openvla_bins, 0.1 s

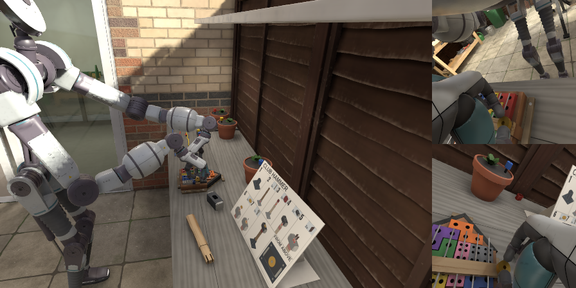R -97 189 1346, -2 90 44, 98 11 -19, 8, tips 24 38 133, 26 76 135, 9 56 79. L -126 116 1502, -1 91 42, 65 -31 69, 8, tips 25 -38 133, 26 -77 135, 9 -55 83. Base. Camera 1571, 2 -91 -42

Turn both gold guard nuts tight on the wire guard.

128 128 128 128 128 128 0 128 128 128 128 128 128 128 128 128 128 128 128 128 128 128 0 128 128 128 128 128 128 128 128 127 128 128 128
